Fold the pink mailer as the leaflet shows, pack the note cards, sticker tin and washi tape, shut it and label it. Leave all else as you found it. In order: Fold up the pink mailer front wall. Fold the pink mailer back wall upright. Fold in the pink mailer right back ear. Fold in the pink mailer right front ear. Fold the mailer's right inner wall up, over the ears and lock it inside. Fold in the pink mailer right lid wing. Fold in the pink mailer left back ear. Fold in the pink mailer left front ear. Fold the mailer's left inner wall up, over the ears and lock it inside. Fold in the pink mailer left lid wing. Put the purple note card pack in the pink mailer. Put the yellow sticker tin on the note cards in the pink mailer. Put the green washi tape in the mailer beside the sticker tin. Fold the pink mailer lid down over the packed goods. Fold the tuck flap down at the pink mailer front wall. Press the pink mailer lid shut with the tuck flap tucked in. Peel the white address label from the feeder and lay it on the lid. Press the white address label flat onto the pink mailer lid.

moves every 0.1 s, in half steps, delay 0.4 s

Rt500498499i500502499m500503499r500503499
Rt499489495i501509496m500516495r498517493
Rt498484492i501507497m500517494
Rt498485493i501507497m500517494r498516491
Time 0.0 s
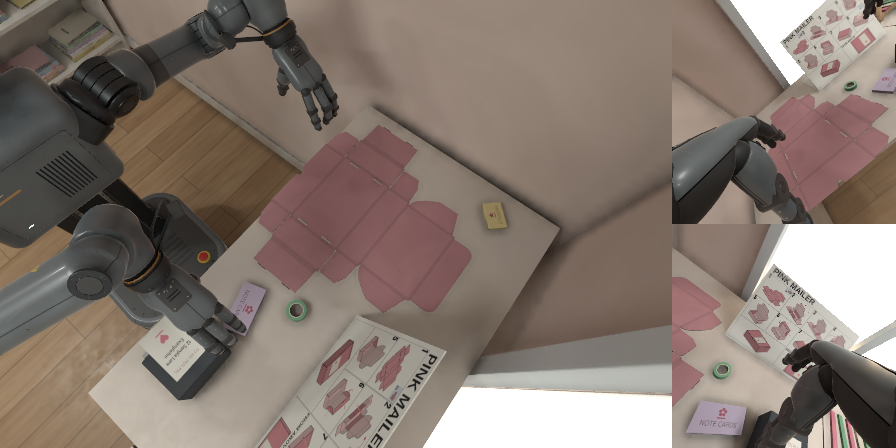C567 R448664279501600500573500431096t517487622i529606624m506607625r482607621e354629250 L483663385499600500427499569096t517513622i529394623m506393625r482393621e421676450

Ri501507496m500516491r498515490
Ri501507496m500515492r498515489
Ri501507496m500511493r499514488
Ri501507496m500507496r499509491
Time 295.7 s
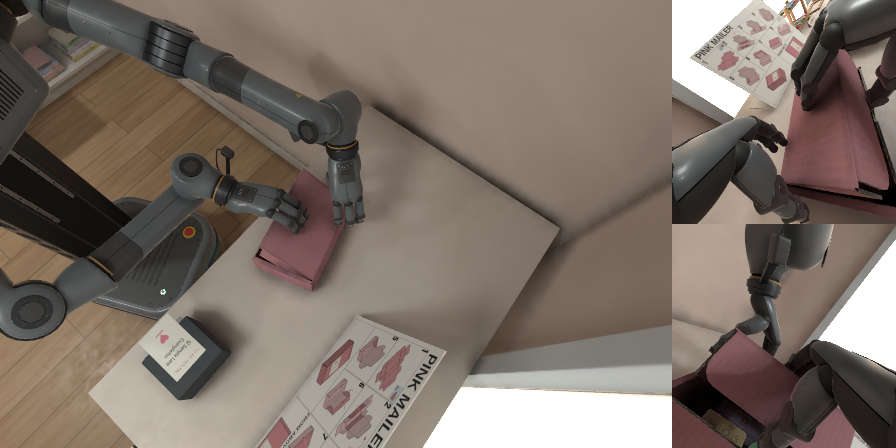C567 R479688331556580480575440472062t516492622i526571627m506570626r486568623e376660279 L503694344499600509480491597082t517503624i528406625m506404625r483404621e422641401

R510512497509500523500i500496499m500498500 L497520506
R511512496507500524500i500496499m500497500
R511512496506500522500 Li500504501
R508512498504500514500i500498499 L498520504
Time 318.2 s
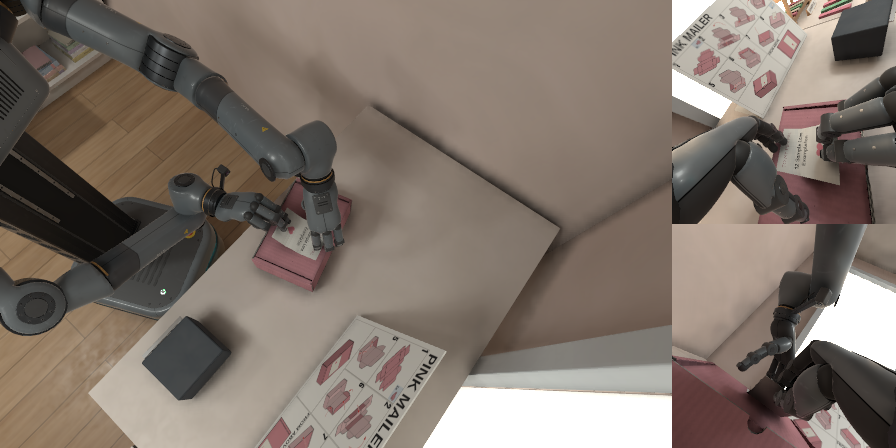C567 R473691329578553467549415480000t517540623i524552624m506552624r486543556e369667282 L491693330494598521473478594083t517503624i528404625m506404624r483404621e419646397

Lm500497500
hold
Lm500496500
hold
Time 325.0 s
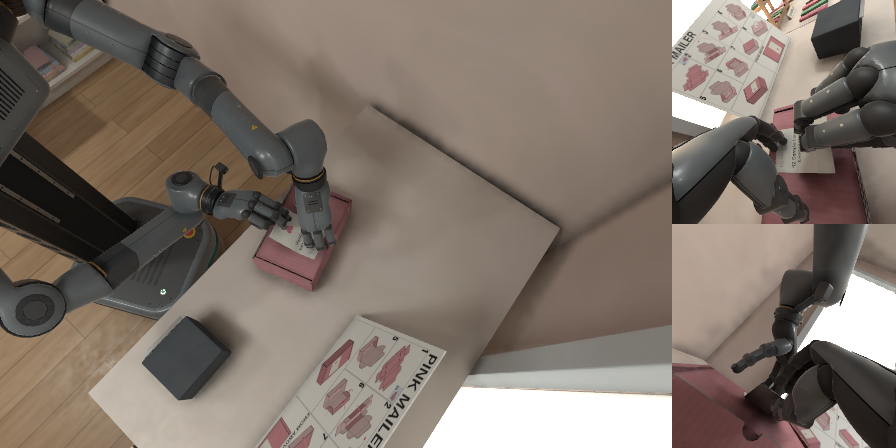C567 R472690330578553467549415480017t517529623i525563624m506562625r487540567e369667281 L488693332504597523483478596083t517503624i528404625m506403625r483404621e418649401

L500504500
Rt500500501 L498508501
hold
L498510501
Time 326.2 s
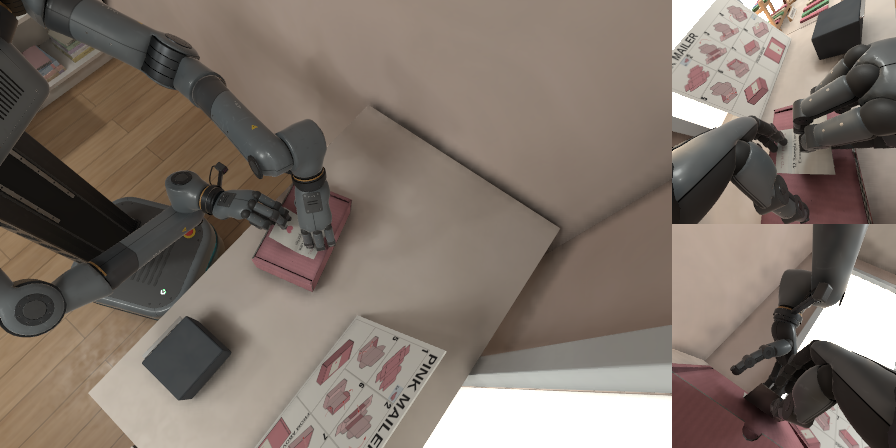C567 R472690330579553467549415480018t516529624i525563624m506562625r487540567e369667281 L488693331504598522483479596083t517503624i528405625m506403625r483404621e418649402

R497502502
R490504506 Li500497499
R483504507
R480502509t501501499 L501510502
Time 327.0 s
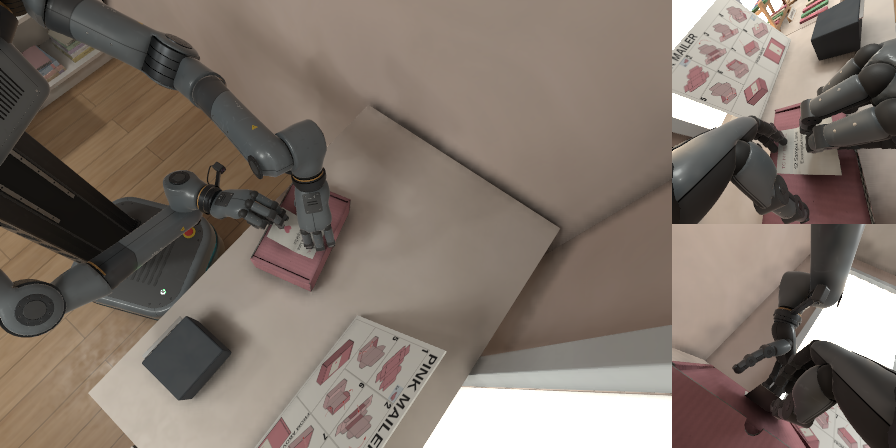C567 R470690331579553467548415480018t516528624i525563624m506562625r487540567e368668281 L488693331504598522484479596083t517503624i528404624m506403625r483404621e418649402

R481500504t500501500 L499510503i500497500
R494502501 Li500497500
hold
hold
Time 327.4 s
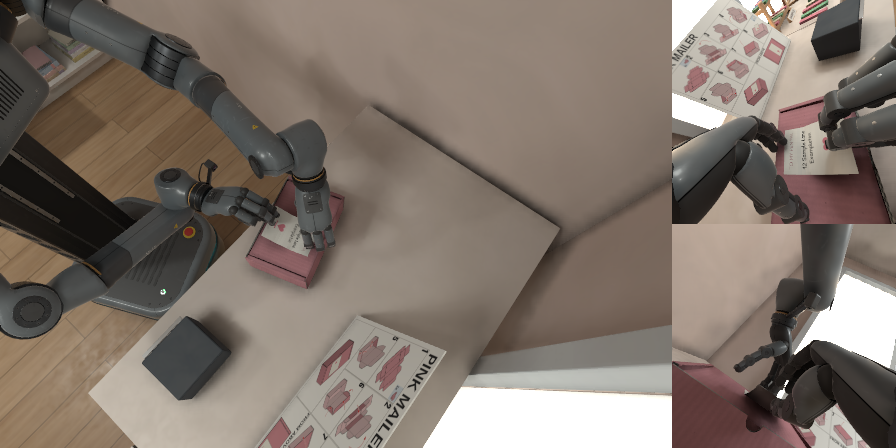C567 R464690333579553468548415480016t517530623i525563624m506562625r487540567e366669280 L488693331504598522484479597083t517503624i528404624m506403625r483404621e418649402

hold
hold
Li500498500
R503502498
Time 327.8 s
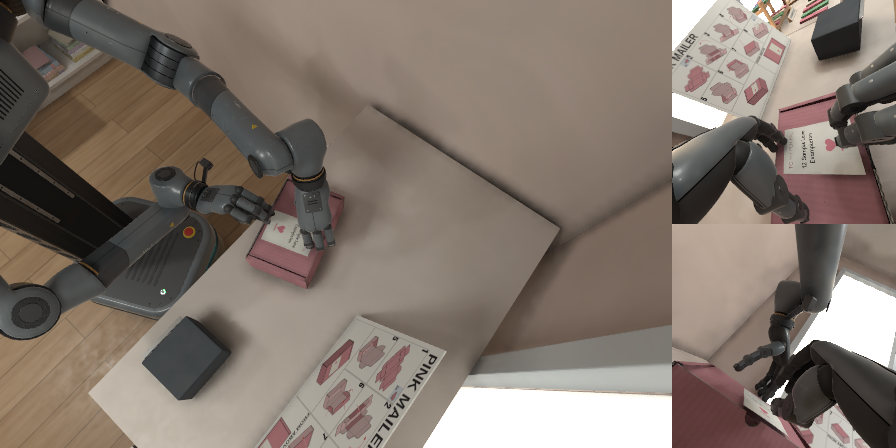C567 R463690333579553467549415480016t517530623i525563624m506562625r487540567e365669280 L488693331504598522484479596083t517503624i528403625m506403625r483404621e418649402

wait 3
R497498483503490510500
R493496469509480520500 Li500498499
R489494462511478523500
R490492464510478522500
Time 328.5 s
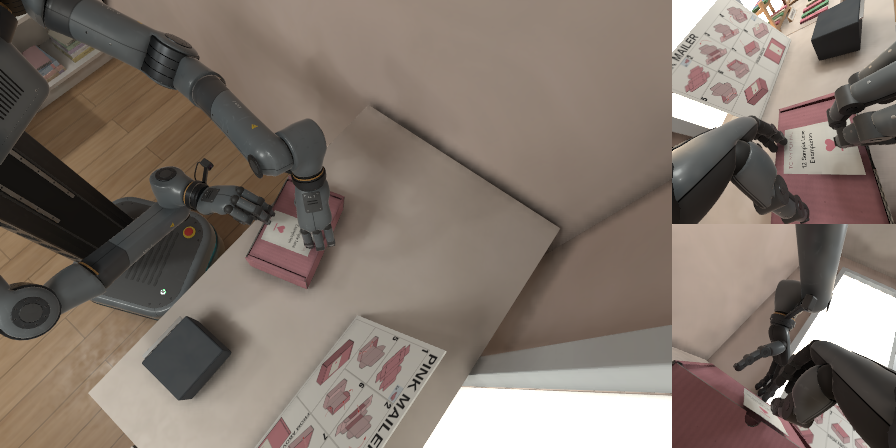C567 R463690333579553467549415480016t517530623i525563624m506562625r487540567e365669280 L488693331504598522484479596083t517503624i528404625m506403625r483404621e418649402

R490494467510476522500e476460431
R492494467510476522500
R500498468509478523500
R505500469507478524500
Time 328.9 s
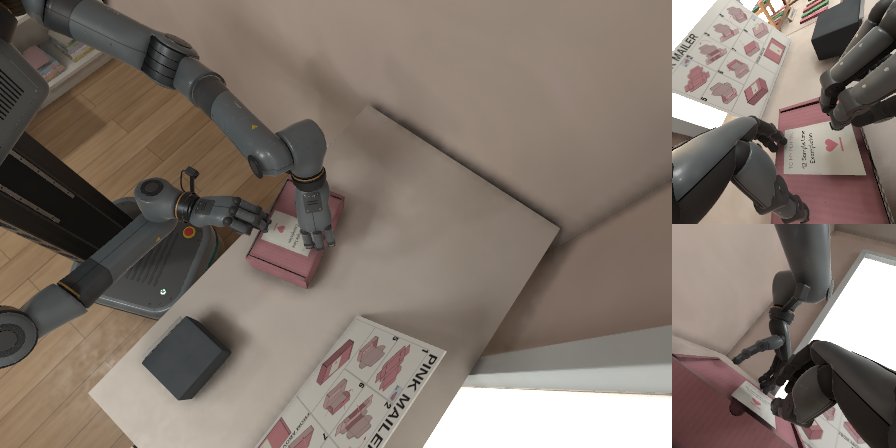C567 R461689326573566484564425483016t517530623i525563624m506562625r487540567e359664265 L488693331504598522484479596083t517503624i528404625m506403625r483404621e418649402

R514504473507478524500
R521510476507478524500
R520514479508480521500
R519516482506484518500
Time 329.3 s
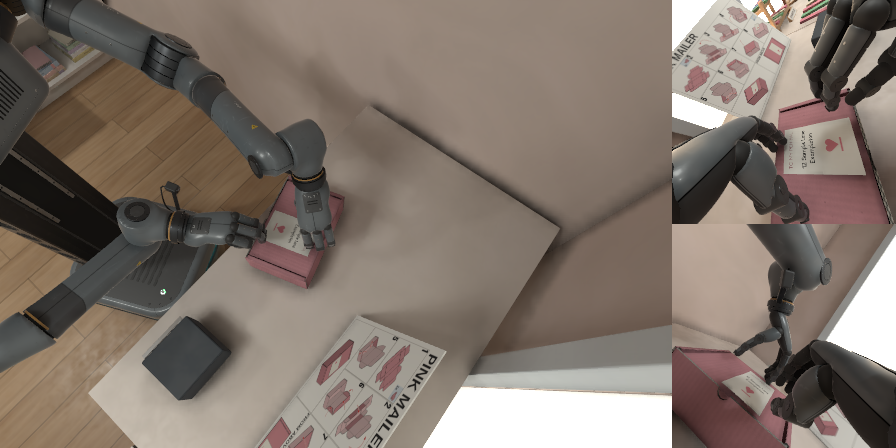C567 R460689320562579501578439491016t517530623i525563624m506562625r487540567e355655252 L488693331504598522484479596083t517503624i528404625m506403625r483404621e418649402

R512520488503490510500
R504524495
R500516500
Re504496500 Li500498500
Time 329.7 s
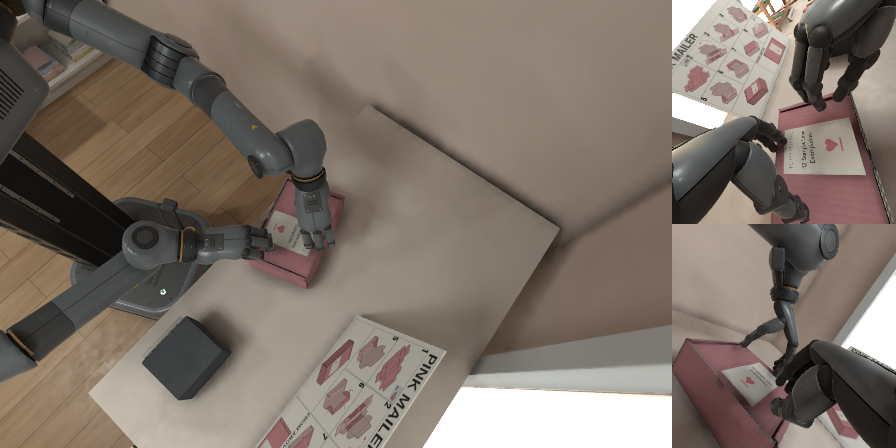C567 R463692316547587513588452501016t517530623i525563624m506562625r487540567e356647247 L488693331504598522484479596083t517503624i528404624m506403625r483404621e418649402

hold
hold
R502502499
R502506499
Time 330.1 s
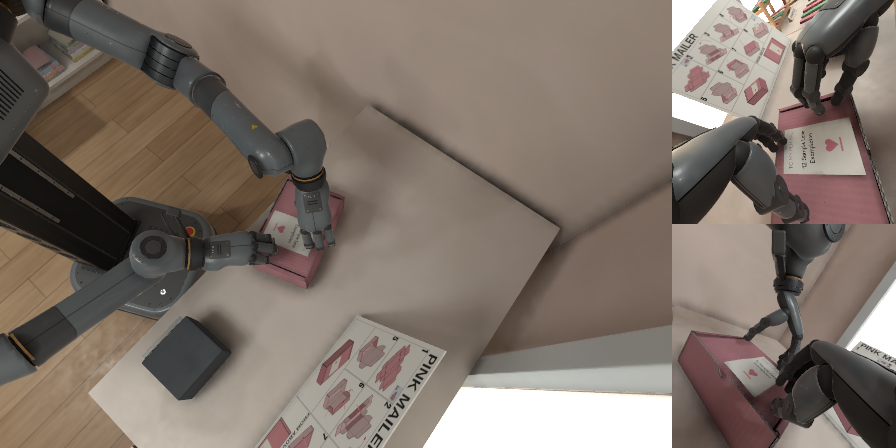C567 R463695316546587514588453502016t517530623i525563624m506562625r487540567e356647248 L488693331504598522484479596083t517503624i528403625m506403625r483404621e418649402

R502510499
R503512501
R502514499
R502514499t499499501
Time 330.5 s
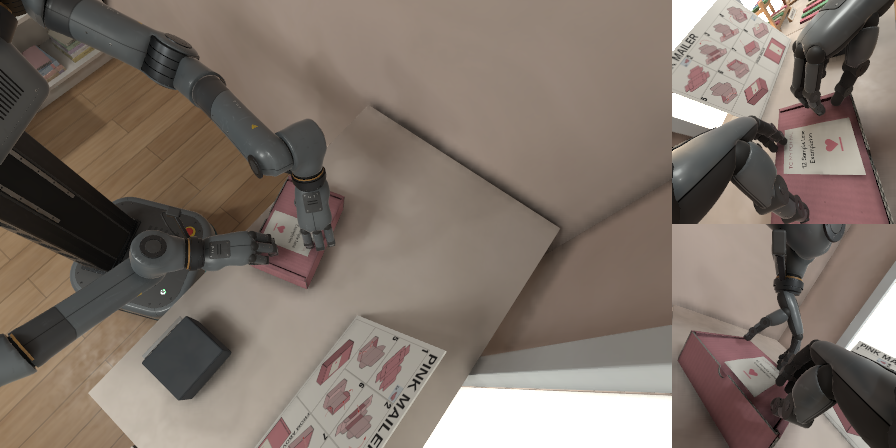C567 R463695316546587514588453502016t517530623i525563624m506562625r487540567e356647248 L488693331504598522484479596083t517503624i528404625m506403625r483404621e418649402

Rt499498501
R503514498t499496502 L502512499
Li500499500
Rt499494502
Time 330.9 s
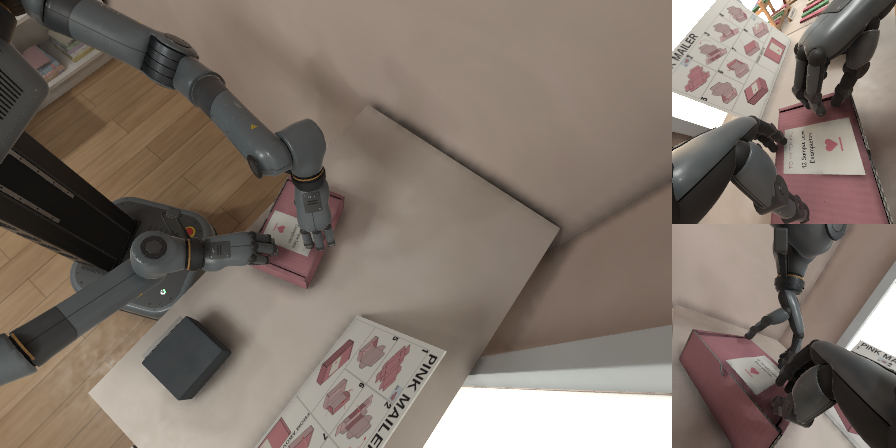C567 R463696316546587515588453502012t517534623i525563624m506562625r487540567e356648248 L488693331504598522483479596083t517503624i528403625m506403625r483404621e418649402

Rt499493502
Rt499492502
Rt499491502 L501514502
R503516498 L499512503
Rt499490501 L488512507
Rt499490501 L478510510
Rt499489501 L474510515
Rt499489502 L473510518i500502500
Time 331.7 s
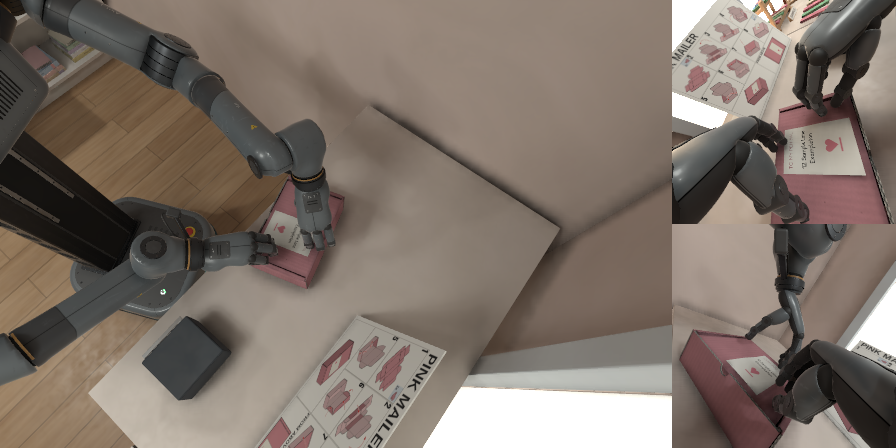C567 R463696316547587515588453502012t517534623i525563624m506562625r487540567e356648248 L488693331504598522483479596083t517503624i528403625m506403625r483404621e418649402

Rt499488502 L472510516
L472508516i500503500
Rt498488503 L472508516
Rt498487503 L474508515i500503501
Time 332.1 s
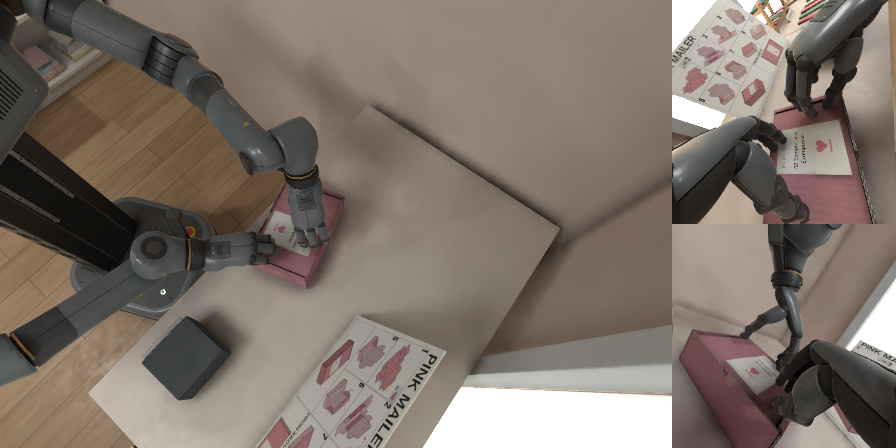C567 R463696316547587515588453502013t517533622i525563624m506562625r487540567e356648248 L483693333504598522483479596085t517503624i528401624m506403625r483404621e415654407

L475510517
Rt498487502 L474508515i500503501
Rt498486502 L472508516
L472508516
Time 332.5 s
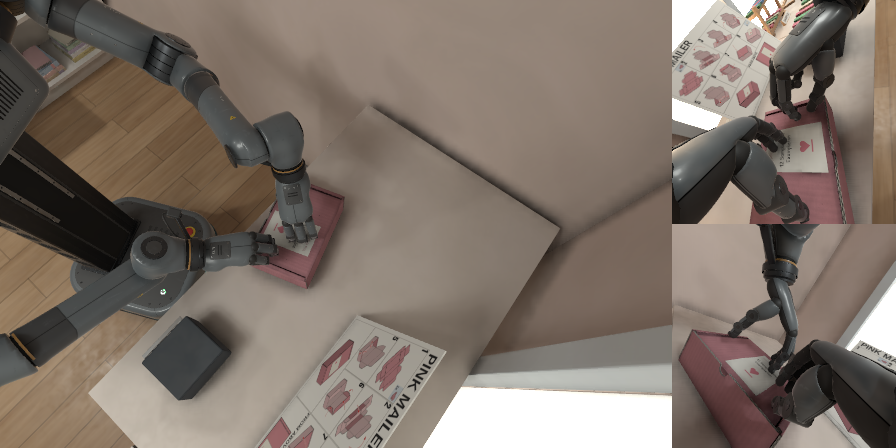C567 R464696316547587515588453502013t517533623i525563624m506562625r487540567e356648248 L477694336504597522483479596084t517503624i528402624m506403625r483404621e412658413

L474508515
R501516497t498485502 L475508517
L482508520i500502500
L491508524
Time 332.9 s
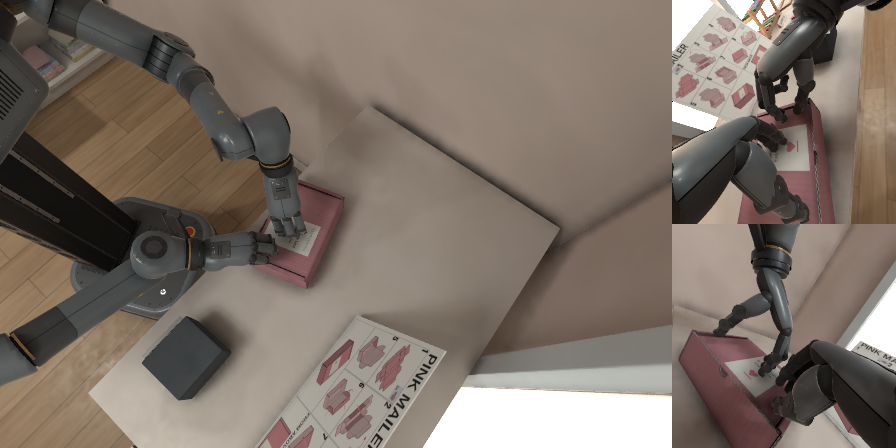C567 R464696316547587515588452502014t517532623i525563624m506562625r487540567e356648248 L471694340504597522483479596083t517503624i528404625m506403625r483404621e409662418

Rt498485502 L502508527
L510508529
L520508523
L526508513m500501500
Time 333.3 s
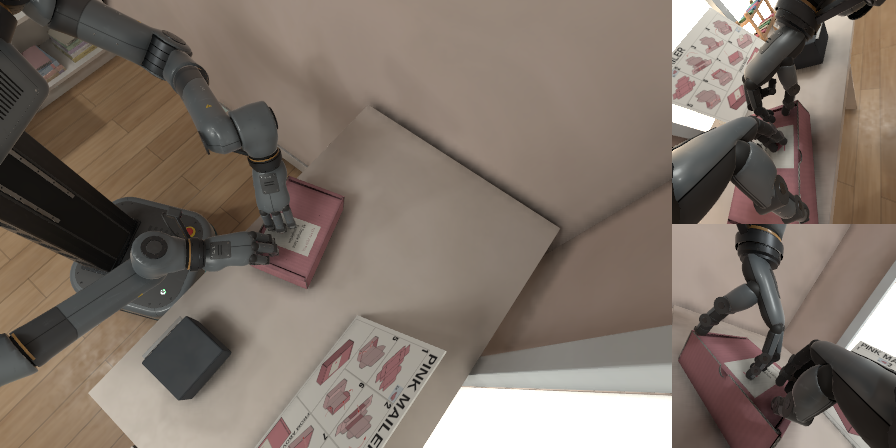C567 R464695316547587515588452502014t517532623i525563624m506562625r487540567e356648248 L466694343504597522483479596083t517503624i528403625m506403625r483404621e406664422

R499516498499500503500t497484502 L529510502
L531510493
R499518498 L534510491
L533510490i500498500
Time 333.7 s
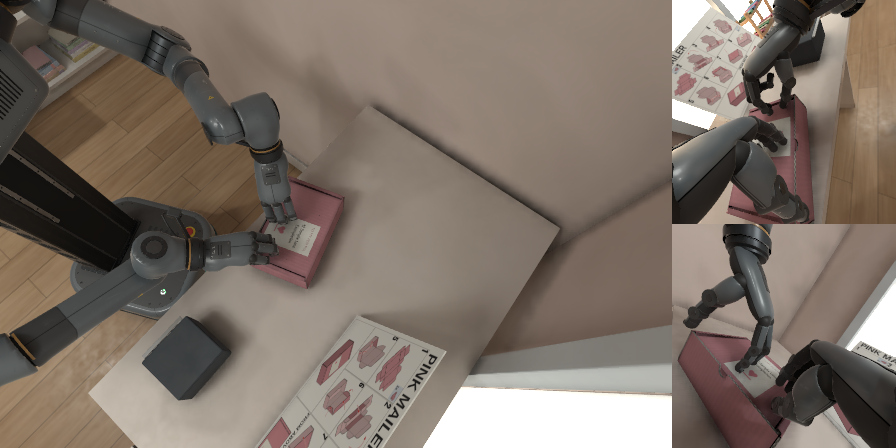C567 R464695316547587515588452502015t517532623i525563624m506562625r487540567e356648248 L468694348504597522484479596083t517503624i528404625m506403625r483404621e407663423

L533510490i500497500
L533510490i500496500m500499500
Rt498483502 L533512490i500495500
L533512490
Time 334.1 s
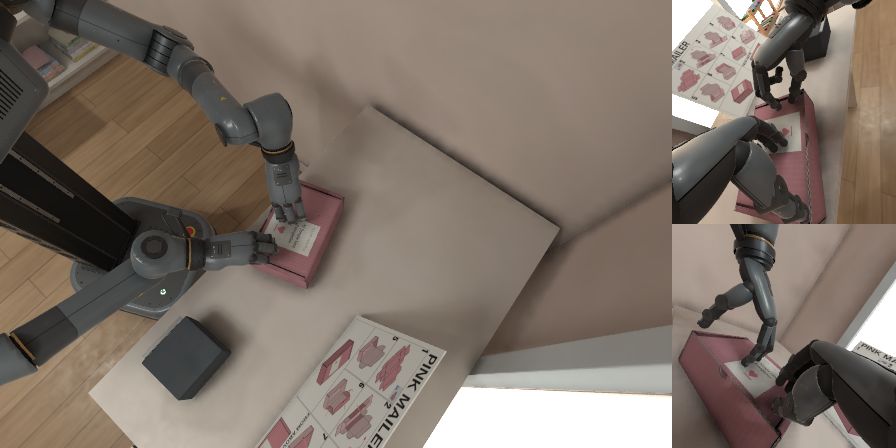C567 R464695316547587515588453502015t517532623i525563624m506562625r487540567e356648248 L474694346504598522484479596081t517503624i528407625m506404625r483404621e410660419

L533512490i501494499
L533512490
L533512490i501494499
L535512489
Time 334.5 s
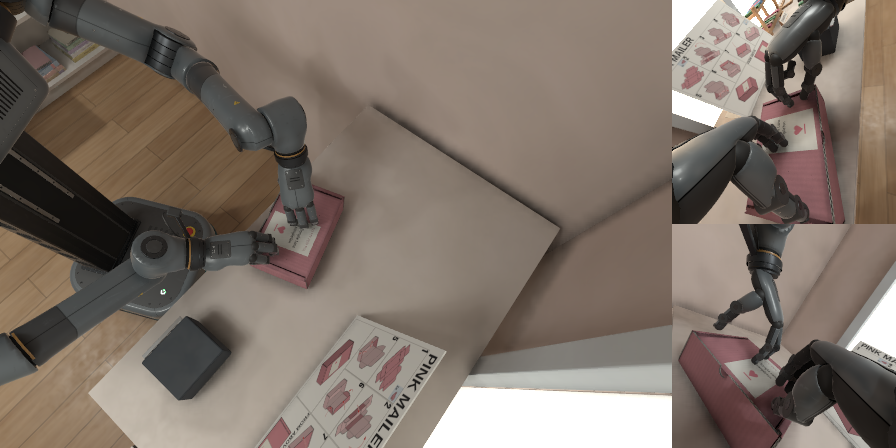C567 R464695316547587515588452502015t517532624i525563624m506562625r487540567e356648248 L481694343504598522484479597082t517503624i528407626m506403625r483404621e414656415

Rt498482501 L534512487i500495499
L531512489
L520512495i500497499
Li500498499
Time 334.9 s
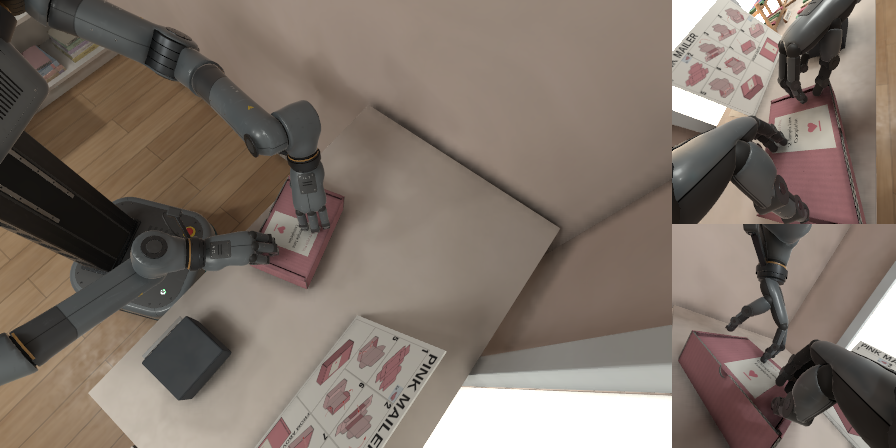C567 R464695316547587515588452502015t517532624i525563624m506562625r487540567e356648248 L487693341503598522484479597083t517503624i528404625m506403625r483404621e417652409

Li500499499
Rt498483503
R499514498 L504508502
R496494498t498484503 L504488502i500501500
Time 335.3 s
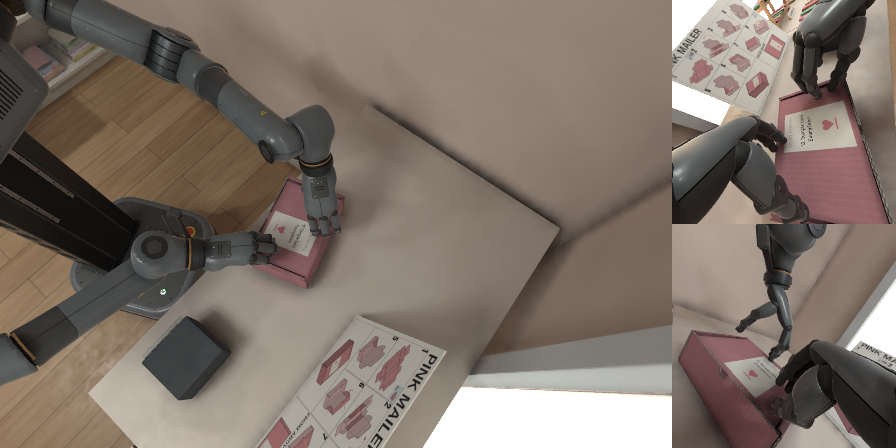C567 R464696316547587515588453502015t517531623i525563624m506562625r487540567e356648248 L492693339504598521484479597084t517503624i528401624m506403625r483404621e419649405

R492472495 L502464508
R483456491t498489501 L497446523i500502501
R473450486t500506499 L489444541i500502501
R460460479t501513498e471462471 L483454561
R454470476t502513498 L481466574
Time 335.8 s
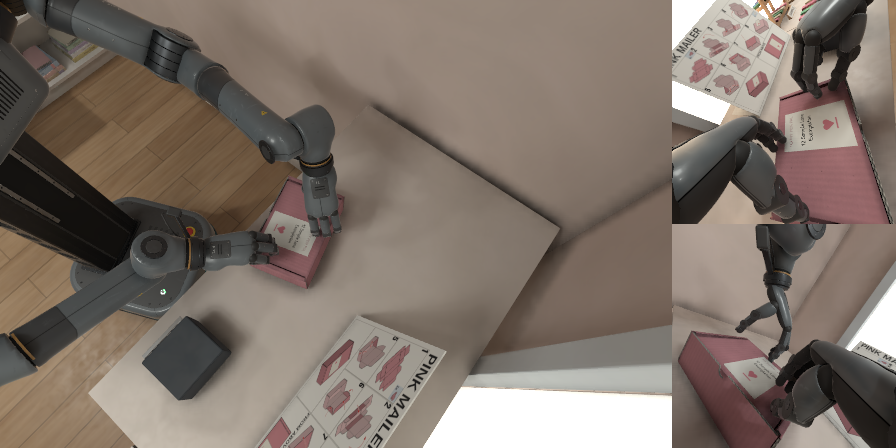C567 R463694316546588515588453502024t516522625i525563624m506562625r487540567e356646246 L492691339503597522484478596084t517503624i528401624m506403625r483404621e419648406

R452474473 L481470578
R453476472 L480470577
R453476472 L478468578
R452476473t500501500 L478468578
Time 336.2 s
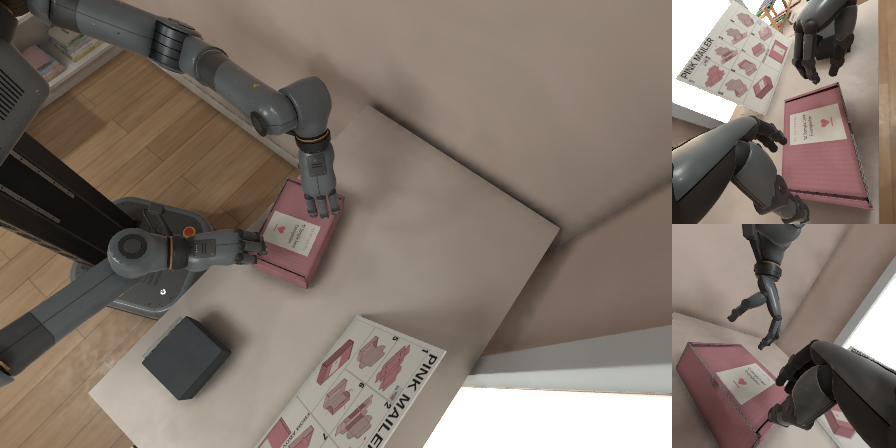C567 R456684312546588514588453502021t516525624i525563624m506562625r487540567e349638240 L489681350504597523484478596083t517503624i528403625m506403625r483404621e418650417

R450476474 L478470578
R455478475 L481472574
R473486486 L490482546
hold
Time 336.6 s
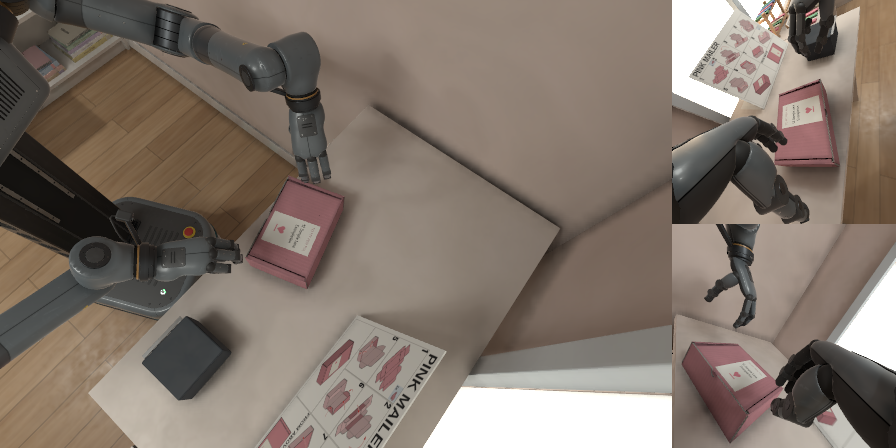C567 R446679306546588514588453502016t517530624i525563624m506562625r487540567e338630235 L485674367504597523484478596083t517503624i528404625m506403625r483404621e414652431

R501502497 L502502499
L501502497
Rt500497500i500503500m500503500
Rt500492500i501508500m500509500
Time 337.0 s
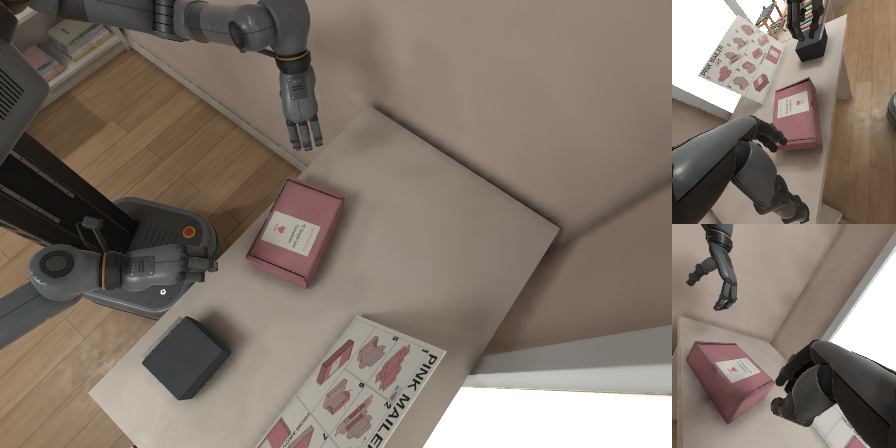C567 R438675302546588514588453503016t517530624i525563624m506562625r487540567e332625233 L481669379504597523484478596083t517503624i528404625m506403625r483404621e411652437

Rt500487500i501513500m500514500
Rt500484500i502516500m500517500
Rt500482500i502517500m500517500
Rt500482500i502517500m500517500
